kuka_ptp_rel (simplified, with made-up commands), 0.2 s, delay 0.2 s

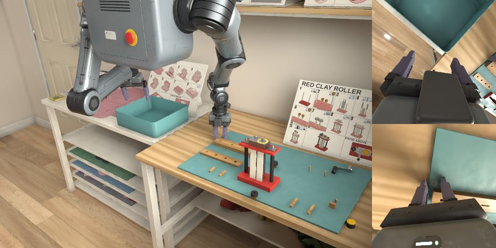R joints 57 -16 -120 30 -53 -1 -56, 449 42 21, 0 0 -100, 35 -94 0, 34. L joints -31 -4 14 137 41 -91 -25, 255 382 226, 23 12 -97, 49 -87 2, 94. Torso joints 684. Base. Camera -712 -811 783, 66 61 -43, 65 -76 -7

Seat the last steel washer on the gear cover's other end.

R: PTP_REL {A1 0.01, A2 0.07, A3 0.04, A4 0.14, A5 -0.01, A6 -0.07, A7 0.03}
R: GRIP(0.0)
